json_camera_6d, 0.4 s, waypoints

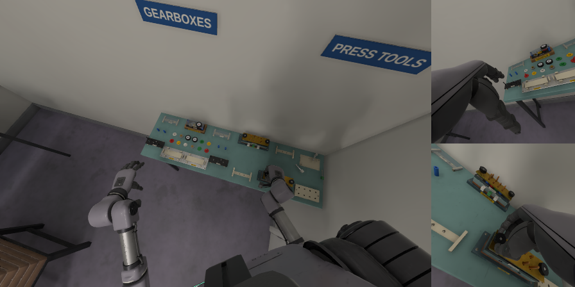R 295 179 842, 0 37 93, 26 -90 36, 20, tips 15 30 124, 22 66 125, 5 63 125, -12 43 56, -28 40 50. L -354 154 693, 1 14 99, 10 98 -14, 96, tips 15 12 123, 26 -105 124, 5 -106 125, -16 -106 122, -40 -102 103. Base. Camera 933, 0 -36 -93
{"right": {"position": [0.295, 0.179, 0.842], "rotation": [-0.965, -0.245, 0.094, 0.263, -0.897, 0.356], "gripper": 0.020, "thumb": [0.015, 0.030, 0.124], "index": [0.022, 0.066, 0.125], "middle": [0.005, 0.063, 0.125], "ring": [-0.012, 0.043, 0.056], "little": [-0.028, 0.040, 0.050]}, "left": {"position": [-0.354, 0.154, 0.693], "rotation": [0.995, -0.101, 0.003, 0.100, 0.985, -0.141], "gripper": 0.096, "thumb": [0.015, 0.012, 0.123], "index": [0.026, -0.105, 0.124], "middle": [0.005, -0.106, 0.125], "ring": [-0.016, -0.106, 0.122], "little": [-0.040, -0.102, 0.103]}, "base": [0.000, 0.000, 0.000]}

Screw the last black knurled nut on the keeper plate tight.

{"right": {"position": [0.292, 0.176, 0.842], "rotation": [-0.459, -0.827, 0.324, 0.888, -0.426, 0.172], "gripper": 0.005, "thumb": [0.018, 0.036, 0.122], "index": [0.022, 0.062, 0.124], "middle": [0.005, 0.061, 0.123], "ring": [-0.012, 0.043, 0.056], "little": [-0.027, 0.040, 0.051]}, "left": {"position": [-0.355, 0.153, 0.693], "rotation": [0.995, -0.100, 0.003, 0.100, 0.985, -0.141], "gripper": 0.096, "thumb": [0.015, 0.012, 0.123], "index": [0.026, -0.105, 0.124], "middle": [0.005, -0.106, 0.125], "ring": [-0.016, -0.106, 0.122], "little": [-0.040, -0.102, 0.103]}, "base": [0.000, 0.000, 0.000]}
